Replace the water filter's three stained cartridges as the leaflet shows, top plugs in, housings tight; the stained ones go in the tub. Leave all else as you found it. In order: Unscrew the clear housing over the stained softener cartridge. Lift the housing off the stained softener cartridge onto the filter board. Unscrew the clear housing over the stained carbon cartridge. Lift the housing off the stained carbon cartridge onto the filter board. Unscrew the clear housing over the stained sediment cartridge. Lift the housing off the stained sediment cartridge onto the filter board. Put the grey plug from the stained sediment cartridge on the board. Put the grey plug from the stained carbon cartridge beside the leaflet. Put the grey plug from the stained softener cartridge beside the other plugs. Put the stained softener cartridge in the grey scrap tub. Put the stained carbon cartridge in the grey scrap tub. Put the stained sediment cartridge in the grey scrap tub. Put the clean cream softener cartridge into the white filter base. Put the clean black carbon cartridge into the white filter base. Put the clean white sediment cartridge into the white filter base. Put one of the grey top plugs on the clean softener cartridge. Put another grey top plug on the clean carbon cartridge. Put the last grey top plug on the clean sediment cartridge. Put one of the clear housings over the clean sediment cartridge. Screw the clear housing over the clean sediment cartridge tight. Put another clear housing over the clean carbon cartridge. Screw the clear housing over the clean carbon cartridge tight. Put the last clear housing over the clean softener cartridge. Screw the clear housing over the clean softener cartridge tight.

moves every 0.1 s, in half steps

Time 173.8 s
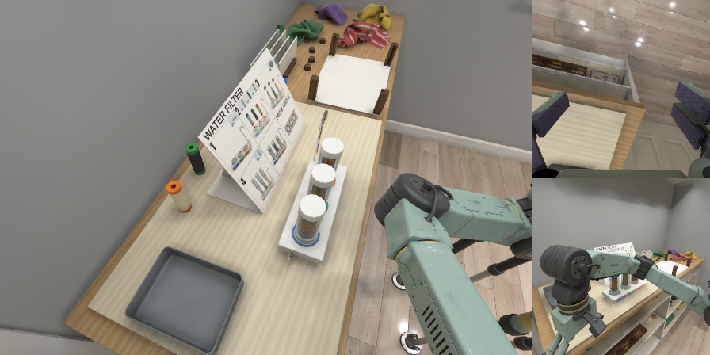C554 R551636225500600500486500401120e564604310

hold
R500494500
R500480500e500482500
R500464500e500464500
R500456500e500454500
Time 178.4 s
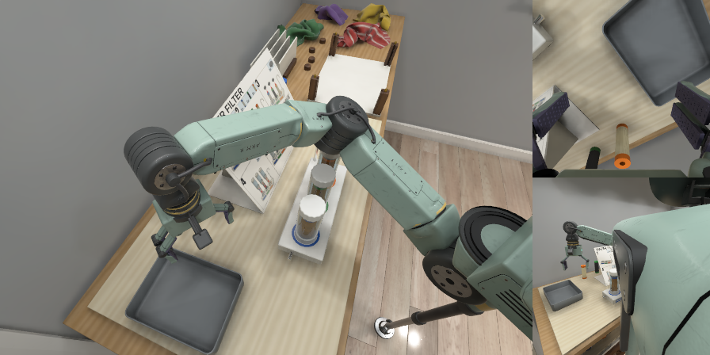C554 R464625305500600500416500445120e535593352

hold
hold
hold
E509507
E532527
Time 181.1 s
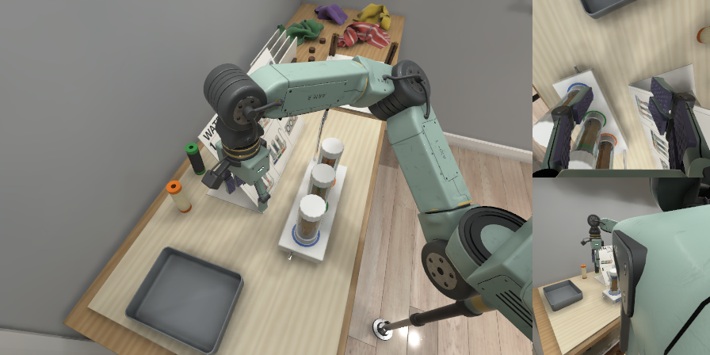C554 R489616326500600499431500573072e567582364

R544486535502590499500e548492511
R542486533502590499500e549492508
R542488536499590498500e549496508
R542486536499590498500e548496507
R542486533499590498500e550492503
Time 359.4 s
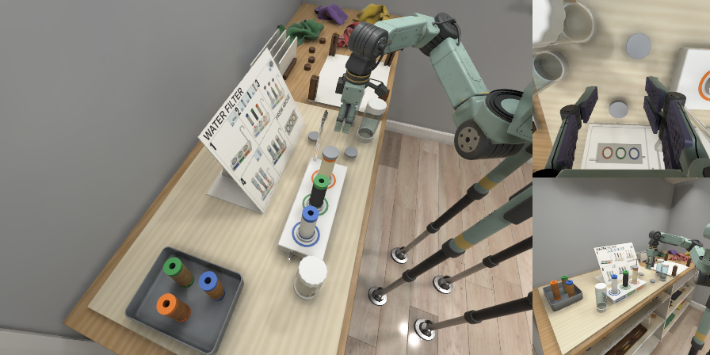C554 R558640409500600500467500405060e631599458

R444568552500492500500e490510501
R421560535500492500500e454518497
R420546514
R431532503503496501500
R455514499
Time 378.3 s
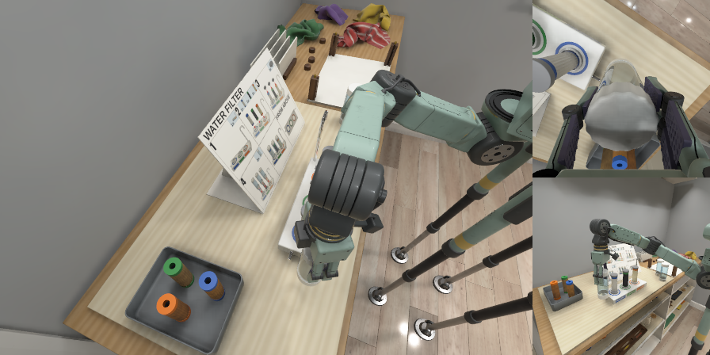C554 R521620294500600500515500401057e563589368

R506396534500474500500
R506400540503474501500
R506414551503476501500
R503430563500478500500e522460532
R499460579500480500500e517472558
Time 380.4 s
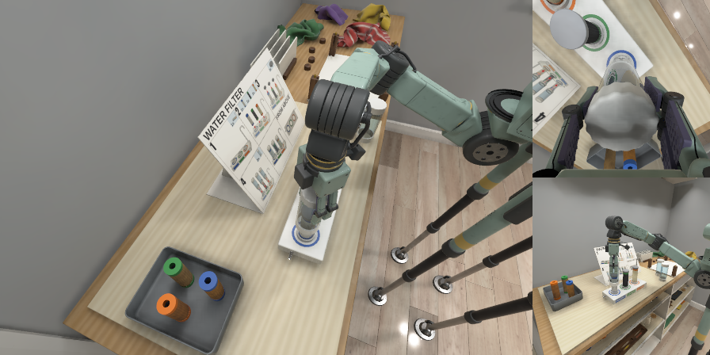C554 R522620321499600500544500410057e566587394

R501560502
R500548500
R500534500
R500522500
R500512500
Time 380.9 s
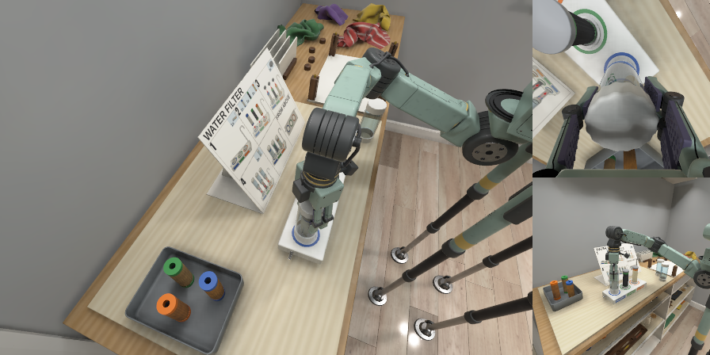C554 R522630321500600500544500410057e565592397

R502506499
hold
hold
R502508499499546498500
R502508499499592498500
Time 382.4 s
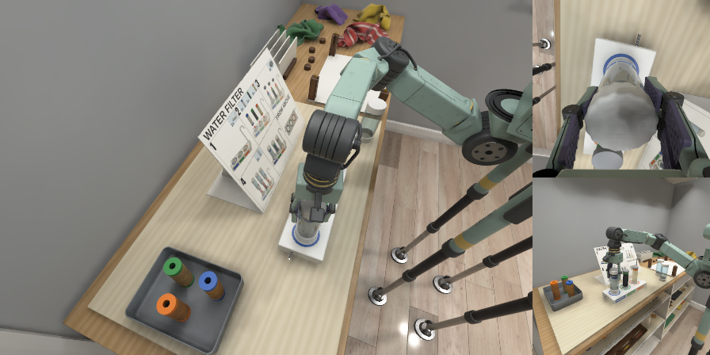C554 R523631321500600500404500528057e568586397

R499502498500614500500e496508501
R499502498500612500500e501500502
R498502501498612501500e499504503
R498502501498610501500
R496502499500610500500e500500500
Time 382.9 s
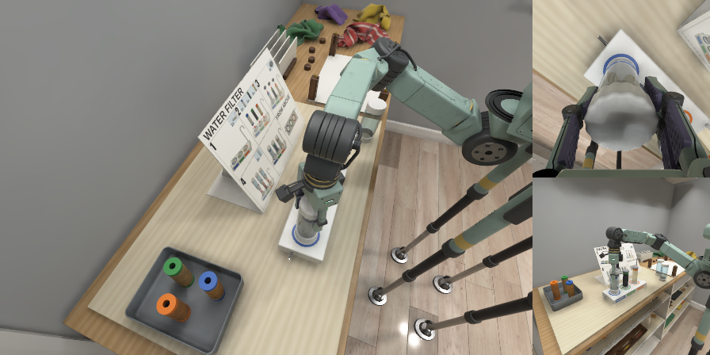C554 R523631321500600500475500597057e568587397

R495502498500614500500e497502499
R495502498500616500500e500500500
R497502497500614500500e501504502
R497502499500614500500
R498502501500612500500e499506503
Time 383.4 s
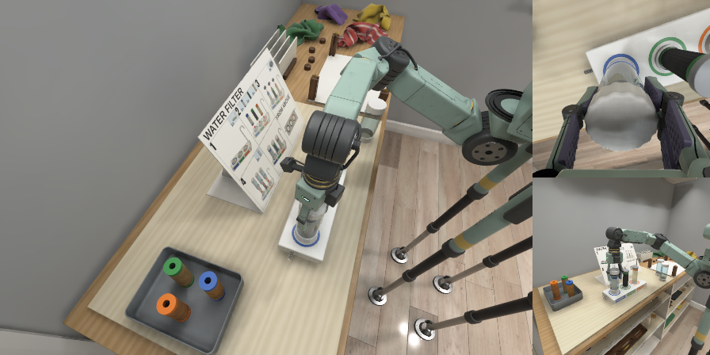C554 R523631321500600500572500570057e568586397

R498502501500612500500
R498502501500604500500e504490501
R498500501500568500500
hold
hold
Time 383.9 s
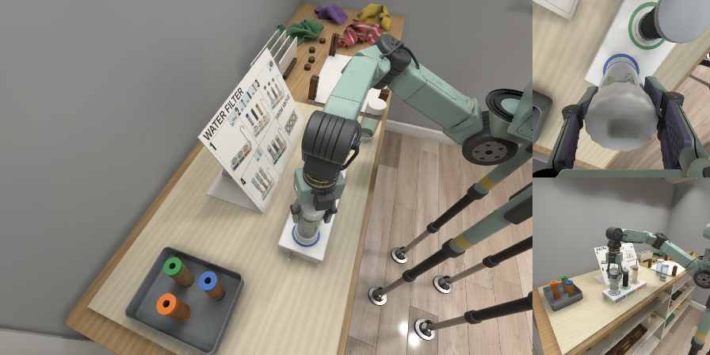C554 R523631321500600500599500516057e568585397

hold
R498502501500500500512
hold
hold
hold
hold
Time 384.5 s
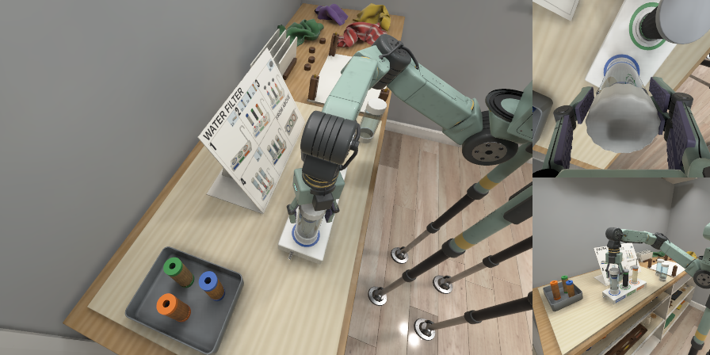C554 R523632321500600500599500516069e568585397

hold
R500500500500474500500
R500500500500426500500
R502500499500392500500
R502500499500380500500
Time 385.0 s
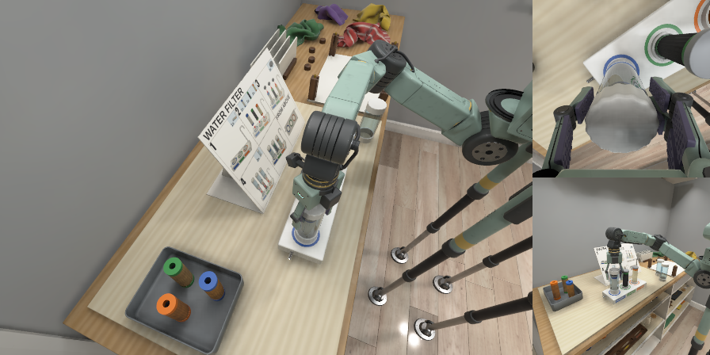C554 R523632321500600500574500568069e567588398

R500500500498378501500
R498500501500382500500
R500500500500380500500e486532497
R499500498500380500500
R500502500500378500500
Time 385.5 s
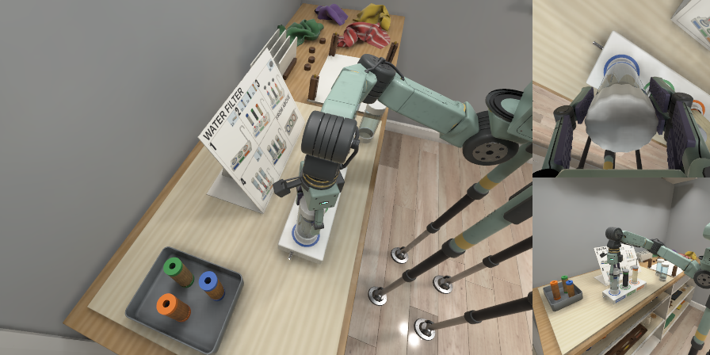C554 R523632321501600500472500596069e563596397

R500500500500378500500e500502500
R500500500500380500500
R500498500501382502500e500502500
R500500500500378500500e505490502
R500500500500378500500
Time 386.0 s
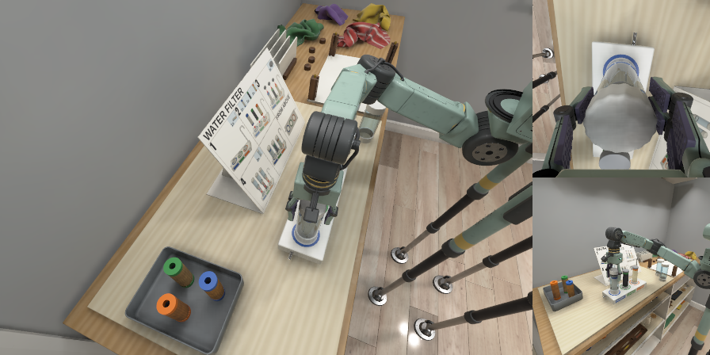C554 R523631321500600500402500518069e563596397

R500500500500378500500
R500502500500380500500e503494501
R500500500500380500500
R500498500500380500500
R500500500500378500500e501500502
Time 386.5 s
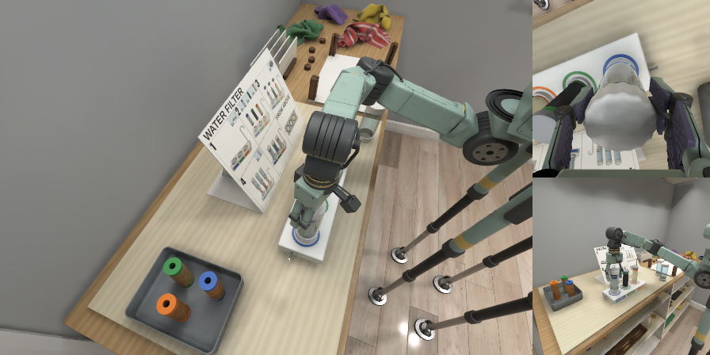C554 R523632321500600500441500420069e563597397

R500500500500380500500
R502498499500378500500e500500500
R500500500500380500500e503492501
R498500501500408500479
R500500500500452500500
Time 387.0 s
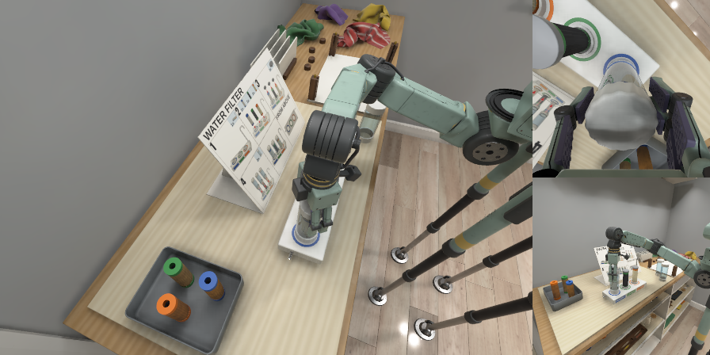C554 R523631321500600500533500406066e563596397

hold
R500500500
hold
hold
hold
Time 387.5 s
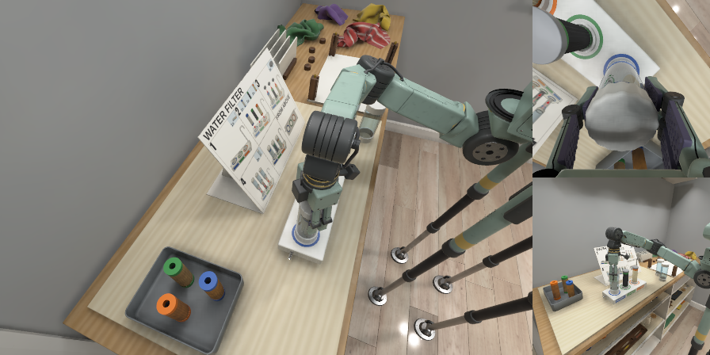C554 R523631321500600500534500406057e563597397

hold
R500500500500526500500
R500500500500574500500
R500500500500608500500
R499500498500620500500
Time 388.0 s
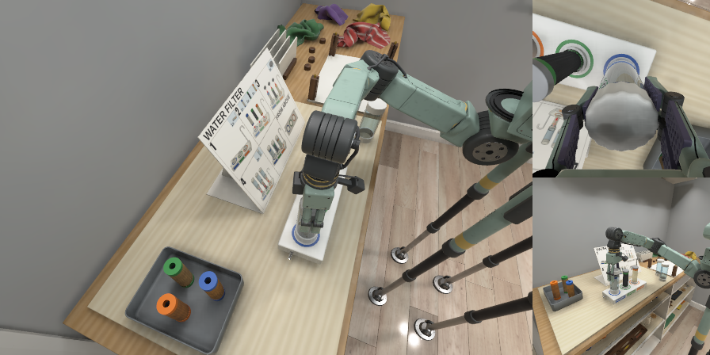C554 R523632321500600500478500402057e564594397

R499500498500618500500
R499500498500622500500
R499500498500622500500
R499500498500622500500e508484499
R499500498500622500500
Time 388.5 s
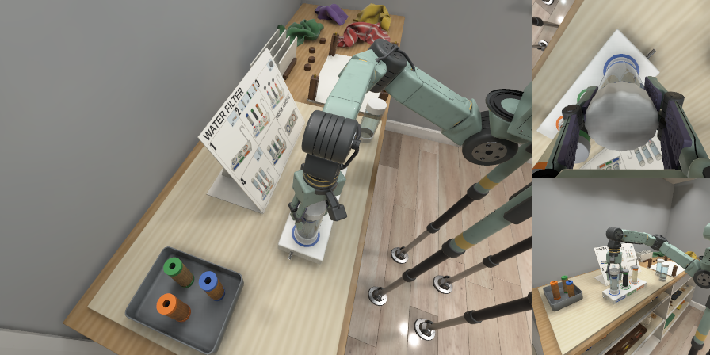C554 R523632321500600500403500477057e567588398

R499500498500622500500e499500498
R497500499500620500500e497504497
R497500499500622500500e499500498
R497500499500622500500e499500498
R497500499500622500500e502496499
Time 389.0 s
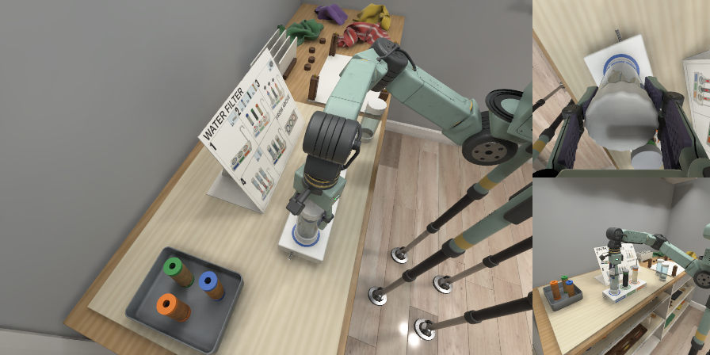C554 R523632321500600500435500576057e567587398

R497500499500624500500e497506497
R497500499500622500500
R496500499500622500500e497504499
R496500499500622500500e498502501
R496500501500620500500e498502501
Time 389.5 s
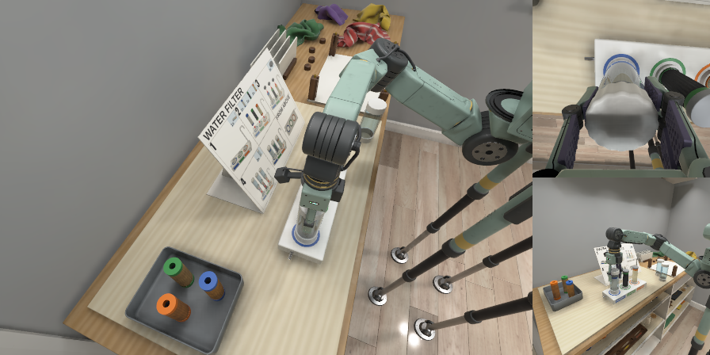C554 R523632321500600500541500591057e567587398

R498500501500622500500e500502500
R498500501500620500500e503498501
R498500501500620500500e500502500
R498500501500596500500
R498500501500548500500
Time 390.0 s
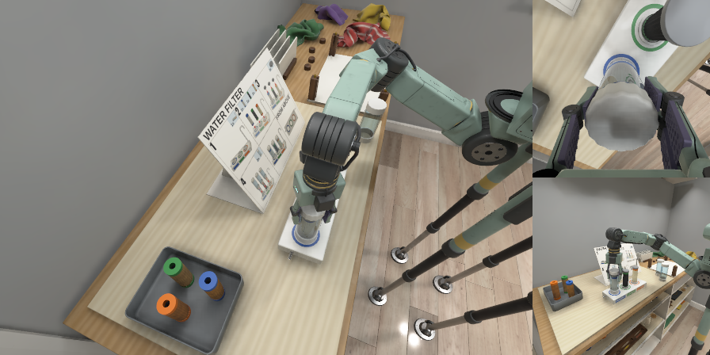C554 R523632321500600500598500518057e567587397

hold
hold
R498500501500500500512
hold
hold
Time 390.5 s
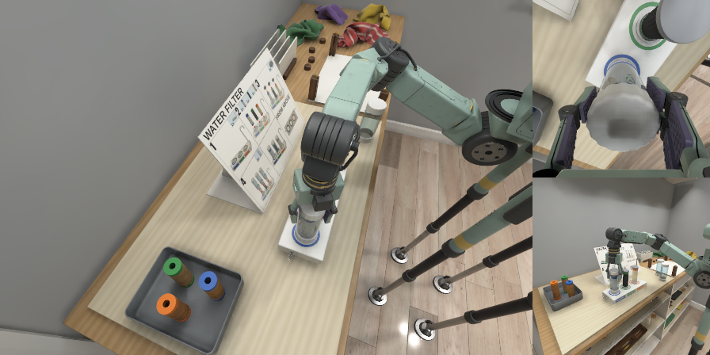C554 R522632321500600500599500516066e568587397

hold
R502500499500490500500
R502500499500450500500
R500500500500406500500
R500502500500382500500e484536502
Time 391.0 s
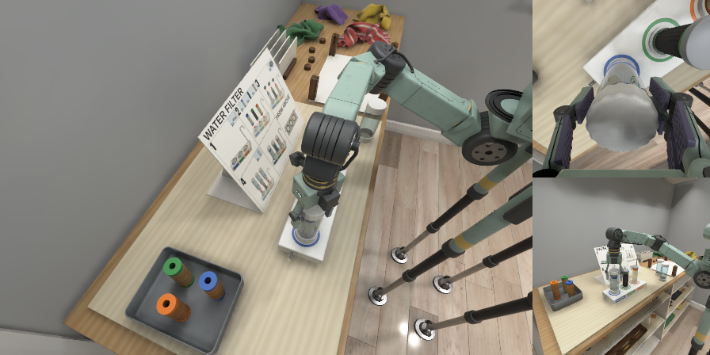C554 R523632321500600500582500558069e567589398

R500500500500378500500
R500500500500378500500
R500500500500378500500
R500500500500380500500
R500500500500380500500e495512498
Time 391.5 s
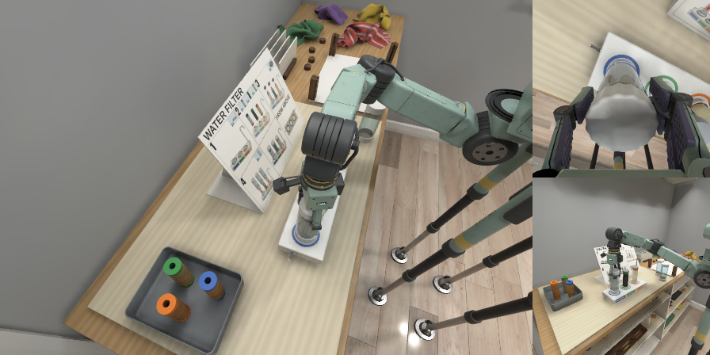C554 R523632321500600500483500599069e563596397

R500500500500382500500e501500502
R500500500500378500500
R500500500500380500500e503496501
R500500500500382500500
R500498500500380500500
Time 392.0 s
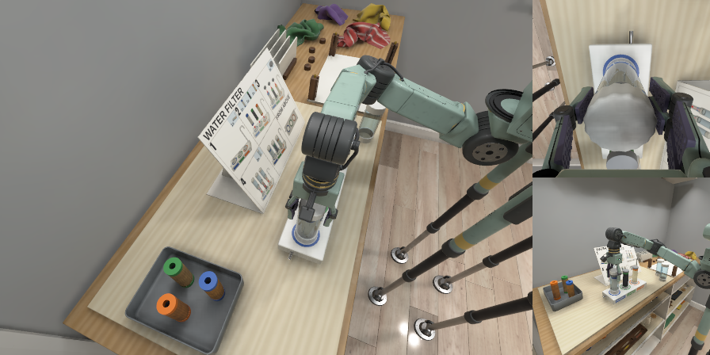C554 R523632321500600500404500529069e563597397

R500500500500380500500e500500500
R500502500500378500500e506488504
R500500500500380500500
R500500500500378500500e500500500
R500500500500378500500e503496503
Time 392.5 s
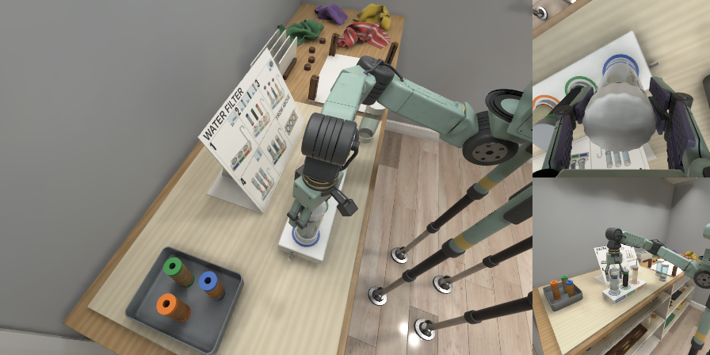C554 R523632321500600500432500426069e563597397

R500498500500380500500
R500500500500380500500e501502502
R500502500500380500500e503496503
R500500500500388500479
R500498500500428500500
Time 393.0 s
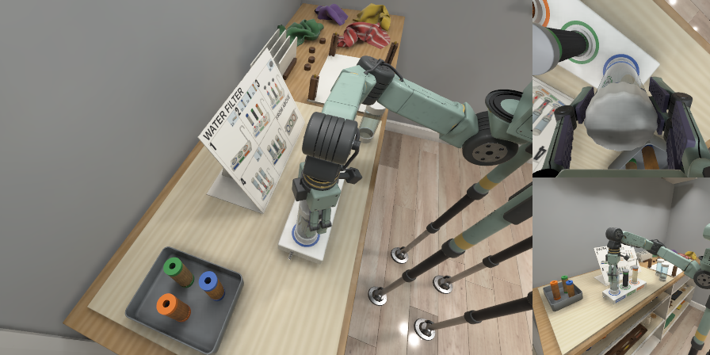C554 R523632321500600500530500405066e563597397

hold
R500500500
R500500500500500500500
hold
hold
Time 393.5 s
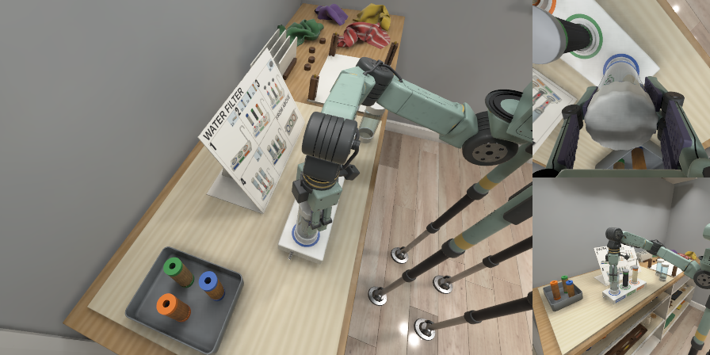C554 R523632321500600500535500406057e563598397

hold
R500500500500508500500
R500502500500550500500
R500502500500596500500
R500502500500616500500
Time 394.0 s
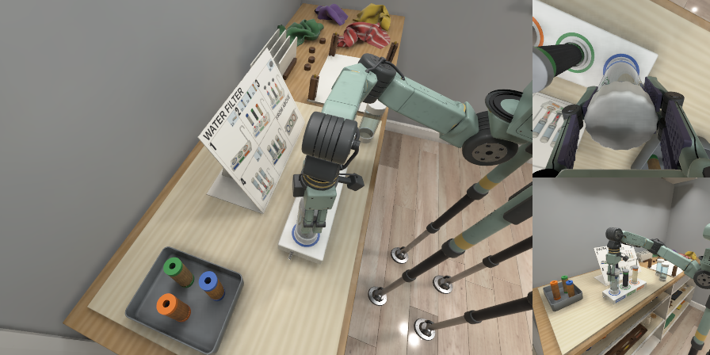C554 R523632321500600500489500401057e564596397

R500502500500622500500
R500502500500622500500
R500502500500622500500
R499502498500620500500
R499502498500622500500
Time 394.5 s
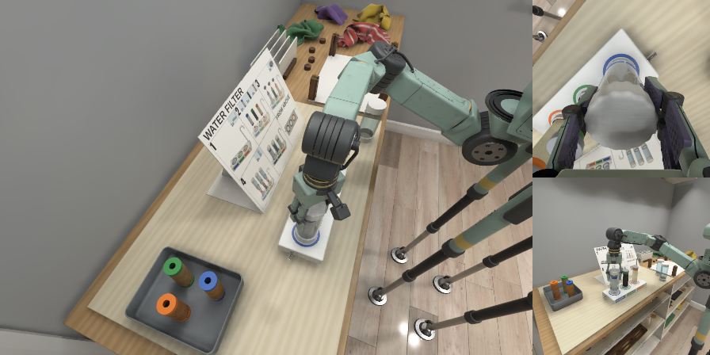C554 R523632321500600500406500466057e567589398

R499502498500620500500e502492499
R499502498500622500500
R499502498500620500500e497504499
R499502496500622500500
R497502497500620500500e497506499
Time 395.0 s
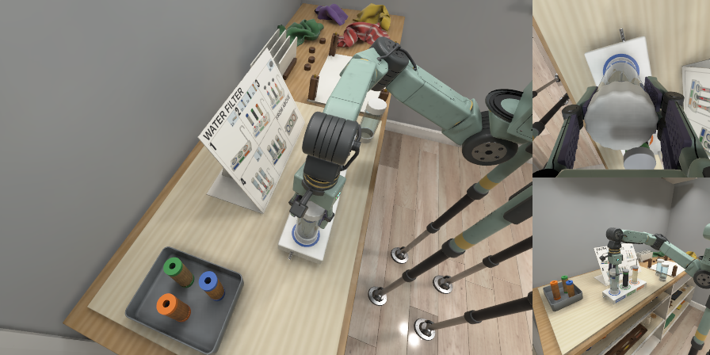C554 R523632321500600500428500569057e568587398

R497502499500624500500e497504499
R497502499500620500500e498504501
R497502499500622500500e501502502
R497502499500622500500e497506499
R496502499500622500500e497506499
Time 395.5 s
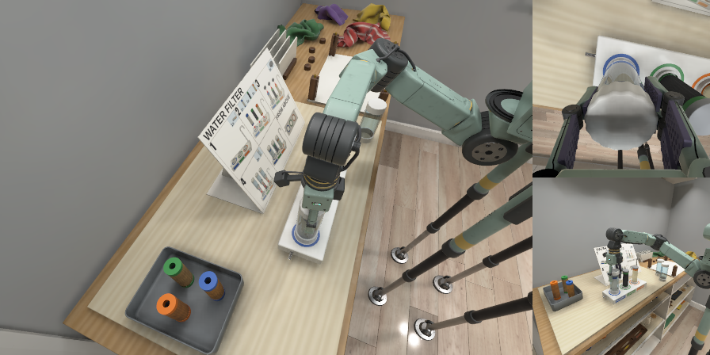C554 R523632321500600500530500595057e567587398

R496502499500622500500e500498500
R496502499500620500500e498504501
R496502501500622500500
R496502501500614500500e508486499
R498502501500570500500
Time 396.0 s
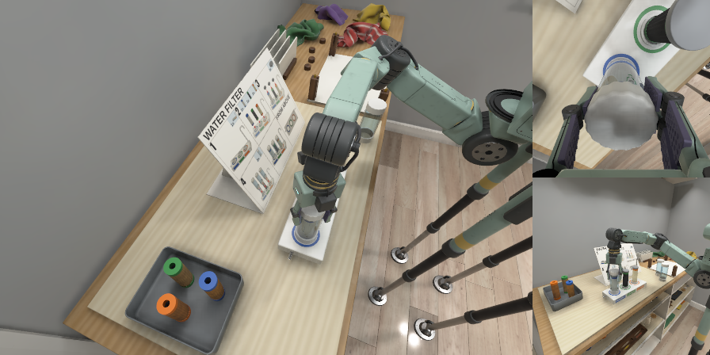C554 R523632321500600500598500521057e568586397

R498502501500526500500
hold
hold
R498502501500500500512
hold
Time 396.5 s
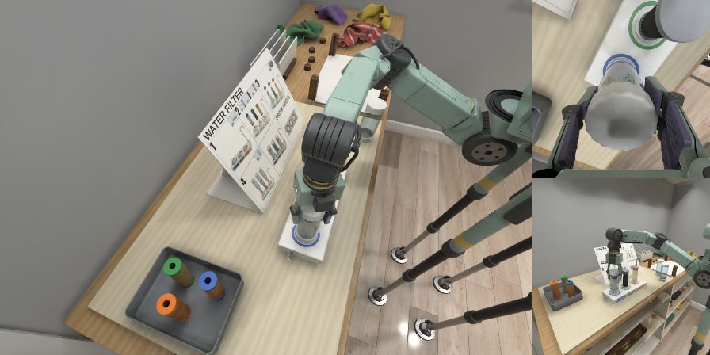C554 R523633321500600500599500516059e568585397

hold
hold
R500498500500492500500
R500500500500450500500
R500500500500406500500
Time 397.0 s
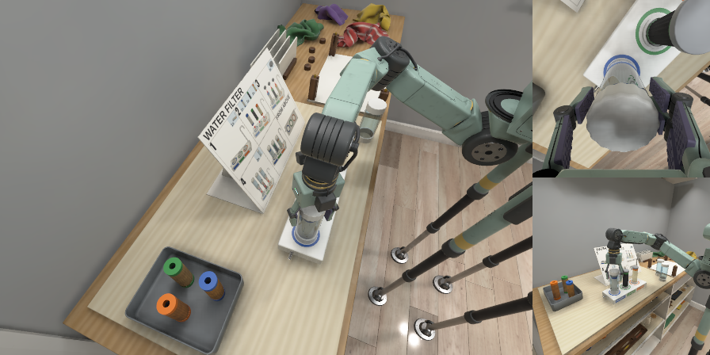C554 R523633321500600500592500540069e568586398

R500500500500384500500
R500500500500380500500
R502500499500378500500
R500500500500378500500
R500500500500378500500
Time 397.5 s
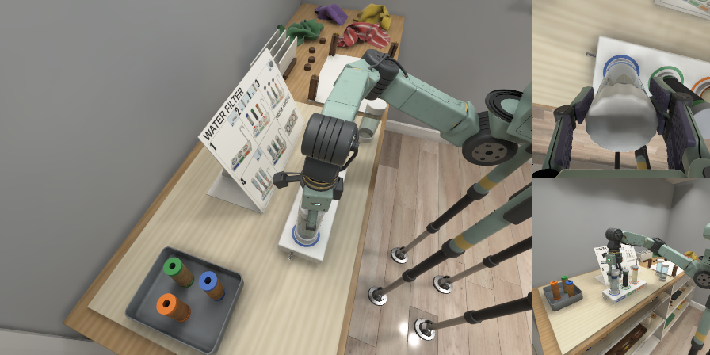C554 R523633321500600500505500600069e565593398

R500500500500380500500e489528498
R500502500500380500500e494518500
R500502500500382500500e500500500
R500500500500380500500
R500498500500380500500e497506499
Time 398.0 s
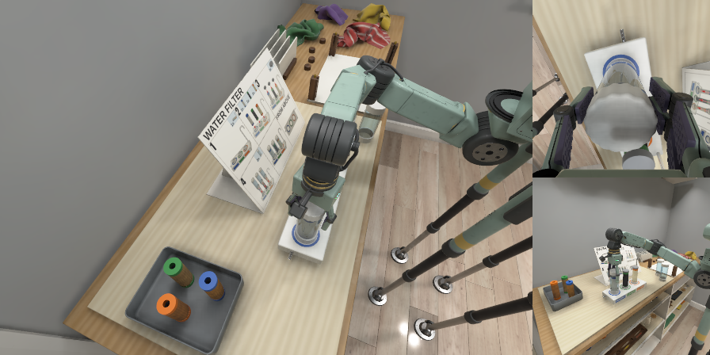C554 R523633321500600500413500549069e563597397

R500500500500378500500e503494501
R500500500500380500500
R500500500500378500500e500502500
R500500500500378500500e500498500
R500498500500380500500
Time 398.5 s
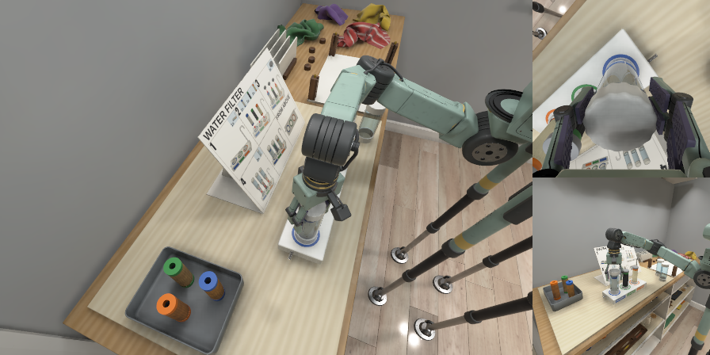C554 R523632321500600500418500443069e563597397

R500500500500380500500e498506501
R500502500500380500500e503494503
R500500500500380500500
R500498500500378500500e499500498
R500500500500388500479e505490502
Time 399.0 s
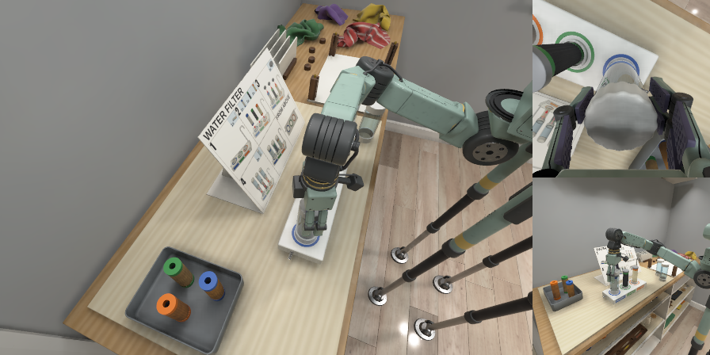C554 R523633321500600500513500401069e563597397

R500500500500428500500
R500500500500472500500
hold
hold
hold
